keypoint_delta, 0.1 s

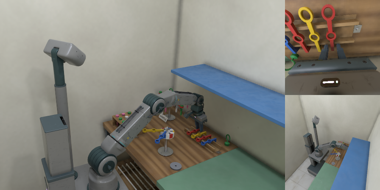R 394 893 1520, 22 97 13, -52 0 86, 26. Base. Camera 934, 1 40 92, 100 -3 0

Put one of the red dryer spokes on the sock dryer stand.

R501500500485500523512500478 B500500500
